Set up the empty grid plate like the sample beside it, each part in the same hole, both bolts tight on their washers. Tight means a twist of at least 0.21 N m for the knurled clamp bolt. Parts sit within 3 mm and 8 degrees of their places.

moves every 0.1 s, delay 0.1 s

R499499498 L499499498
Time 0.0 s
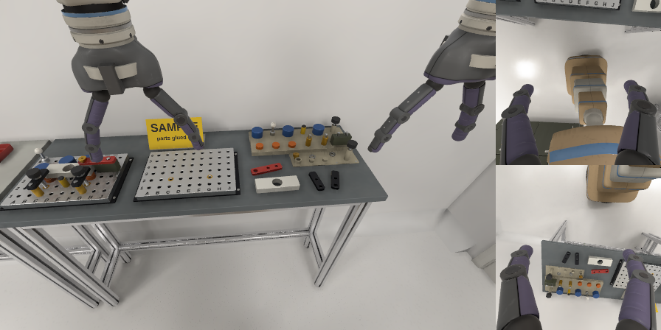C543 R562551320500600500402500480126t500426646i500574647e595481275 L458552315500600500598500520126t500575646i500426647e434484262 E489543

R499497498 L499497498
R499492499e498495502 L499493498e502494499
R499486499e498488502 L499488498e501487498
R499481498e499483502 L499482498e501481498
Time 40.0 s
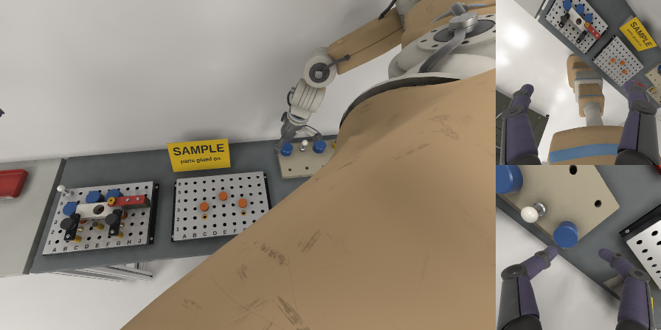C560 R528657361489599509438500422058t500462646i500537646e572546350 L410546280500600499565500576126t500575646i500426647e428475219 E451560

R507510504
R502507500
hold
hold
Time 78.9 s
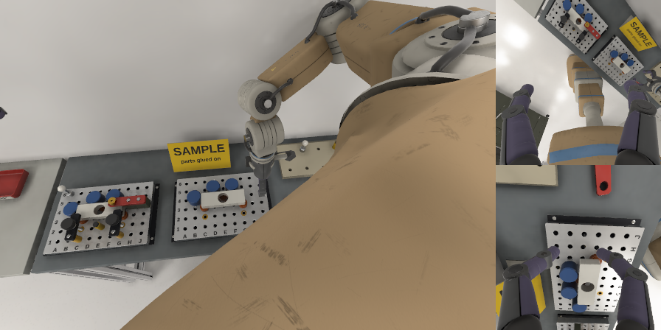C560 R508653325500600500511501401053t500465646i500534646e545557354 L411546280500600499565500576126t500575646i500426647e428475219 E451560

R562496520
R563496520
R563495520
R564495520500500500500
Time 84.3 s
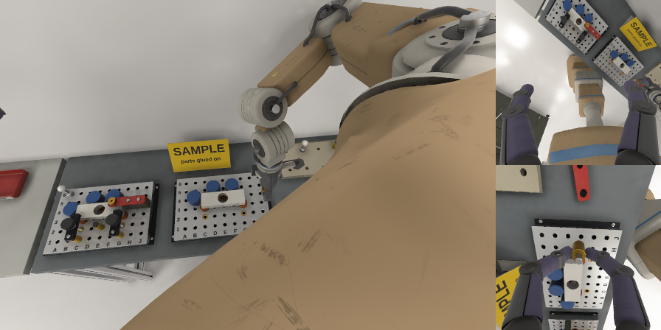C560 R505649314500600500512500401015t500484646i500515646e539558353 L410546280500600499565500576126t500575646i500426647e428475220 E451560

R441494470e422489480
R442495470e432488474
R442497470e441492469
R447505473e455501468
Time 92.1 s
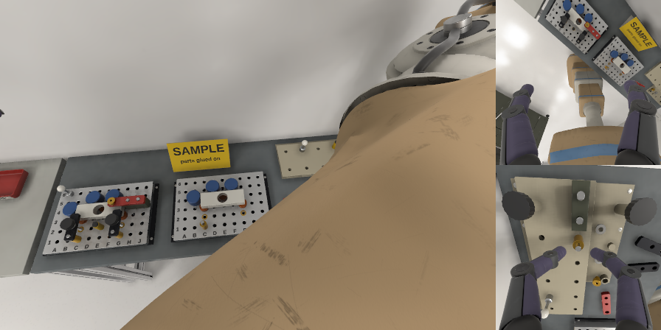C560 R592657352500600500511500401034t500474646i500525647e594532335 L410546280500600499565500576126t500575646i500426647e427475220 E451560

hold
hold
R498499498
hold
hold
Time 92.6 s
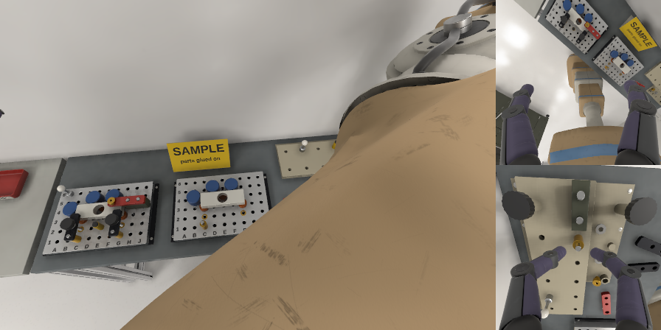C560 R592657352500600500511500401034t500474646i500525647e594532335 L410546280500600499565500576126t500575646i500426647e427475220 E451560

R500498499
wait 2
R500505499
R500515499
R500520499
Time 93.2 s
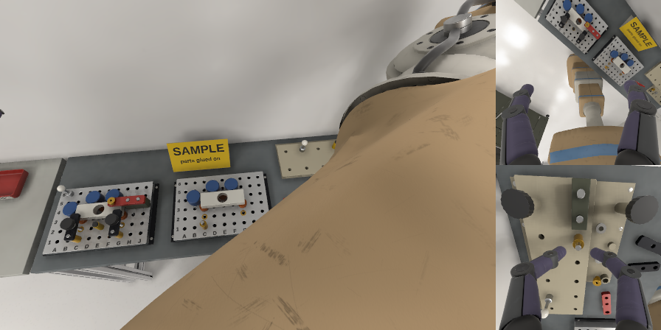C560 R591658352500600500511500401034t500474646i500525647e593533336 L410546280500600499565500576126t500575646i500426647e427475220 E451560

R499518499
R500512498
R500507498
R501502498
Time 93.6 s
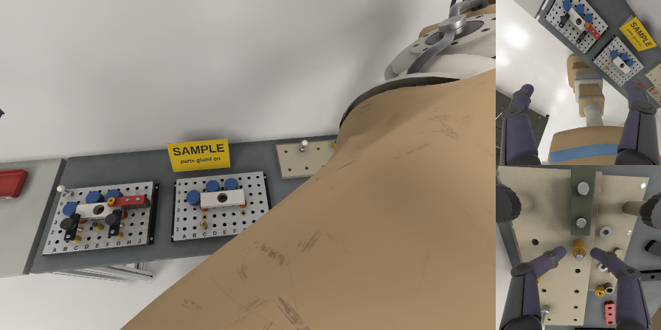C560 R591665352500600500512500401034t500474646i500525647e587539341 L410546280500600499565500576126t500575646i500426647e427475220 E451560

hold
hold
Rt500501500i500499500
Rt500505500i500495500
hold
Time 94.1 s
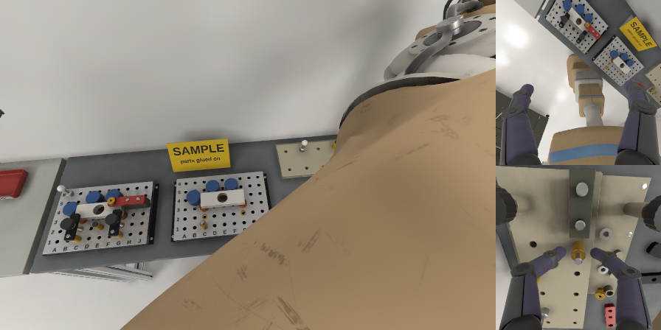C560 R591666352500600500511500401033t500475646i500525647e587540341 L410546280500600499565500576126t500575646i500426647e427475220 E451560

Rt500505500i500495500
Rt500505500i500495500
Rt500505500i500495500
Rt500505500i500495500
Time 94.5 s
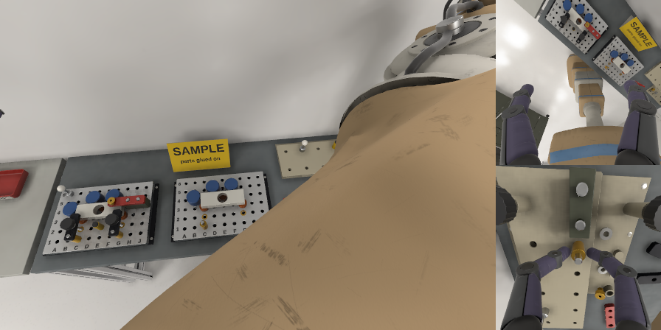C560 R591666352500600500511500401021t500481646i500519647e587540341 L410546280500600499565500576126t500575646i500426647e427475220 E451560

Rt500503500i500495500
Rt500503499i500496499
Rt500507497i500490496
Rt500511495i500485493
R500492498t500511495i500484493
R500482498t500512495i500484493
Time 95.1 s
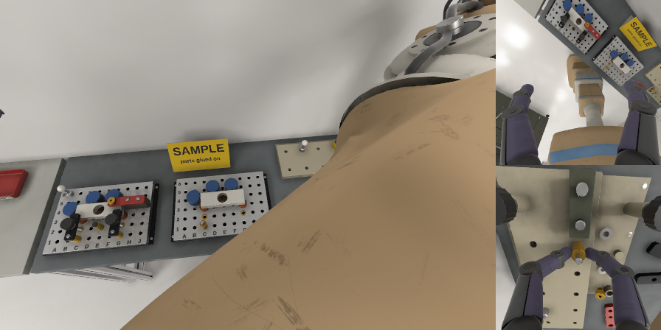C560 R591666352500600500512500401015t500484646i500516646e587540341 L410546280500600499565500576126t500575646i500426647e427475220 E451560

R492475494t500511496
R480473488e513479489 Le502501503
R465478481
R454487474
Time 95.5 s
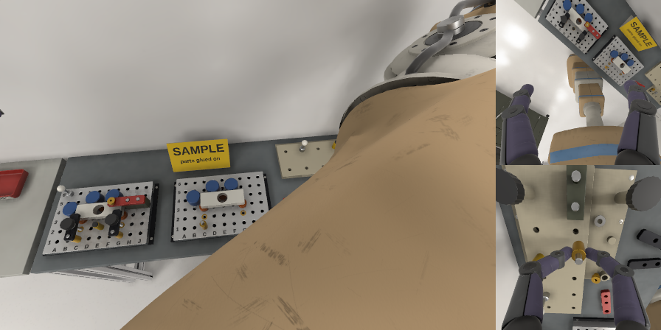C560 R586657349500600501511501401015t500484646i500516646e592533337 L410546280500600499565501576126t500575646i500426647e427475220 E451560

R446493471
R444496469
R444496468
R444497468
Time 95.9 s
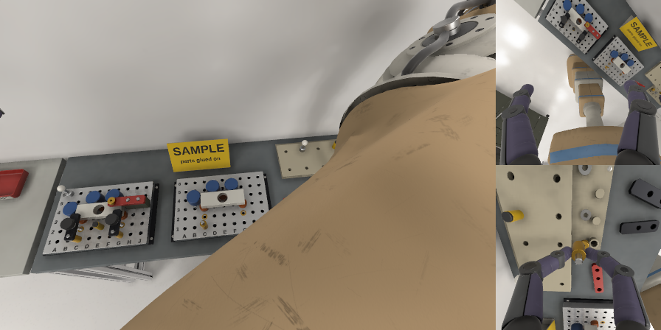C560 R565655337500600501511501401015t500484646i500516646e591533338 L410546280500600499565500576126t500575646i500426647e427475220 E451560

R445496469
R444496469
R446497470
R446497469e441535522
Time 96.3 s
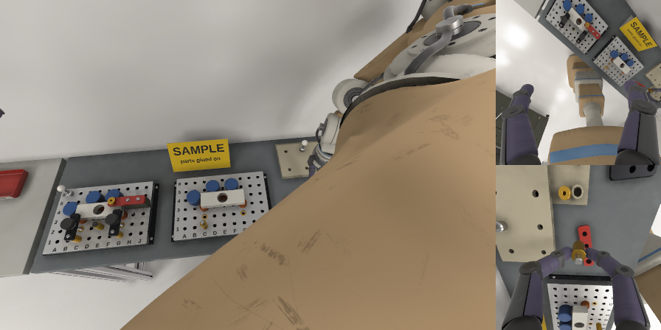C560 R542654325500600501511501401015t500484646i500516646e580544346 L410546280500600499565500576126t500575646i500426647e428475220 E451560

R444496469e427535519
R444496469e417531514
R444497468e410526504
R446497469e411518494
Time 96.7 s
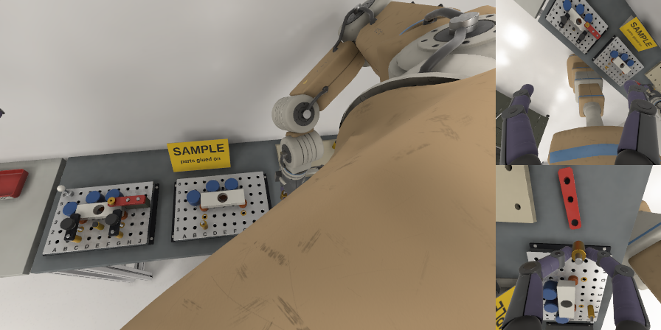C560 R520653312499600500512500401015t500484646i500516646e553558352 L410546280500600499565500576126t500575646i500426647e428475220 E451560

R447498470e419512486
R449501471e426505481
R460505476e445501481
R473510483e467503485
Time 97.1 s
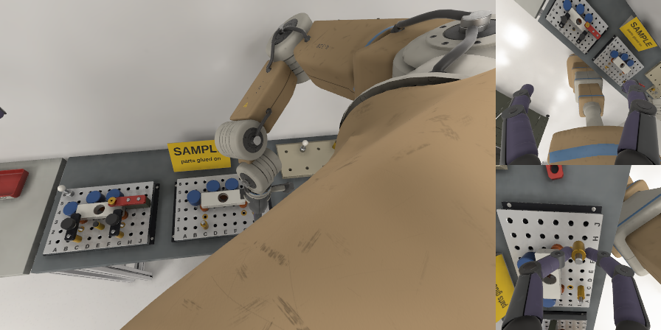C560 R499653301500600500511500401015t500484646i500516646e520564347 L411546280500600499565500576126t500575646i500426647e429475220 E451560

R486512491
R495510496
R499505499
hold
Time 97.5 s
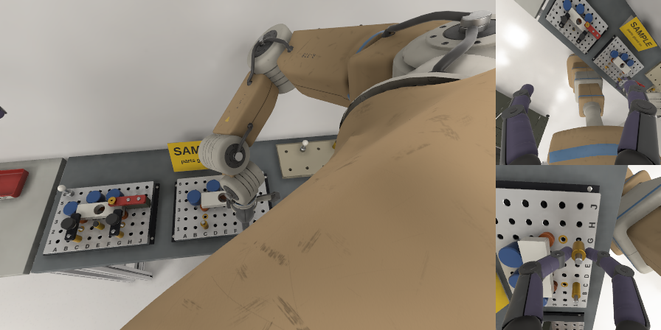C560 R494658298500600500511500401015t500484646i500516646e511566343 L411546280500600499565500576126t500575646i500426647e429475220 E451560

hold
R501499498
hold
hold
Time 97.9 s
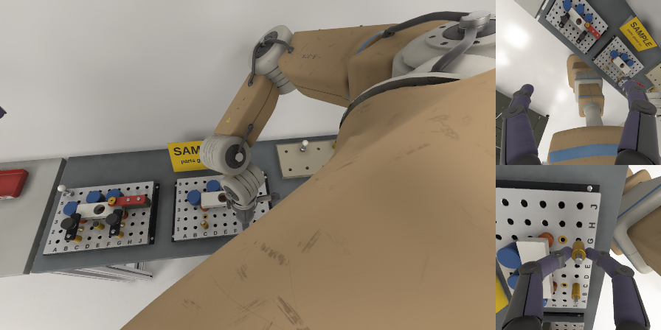C560 R494659298500600500511500401015t500484646i500516646e511566343 L411546280500600499565500576126t500575646i500426647e429475220 E451560

R500500499
R500501499
R501503499
R501504499
R500504499
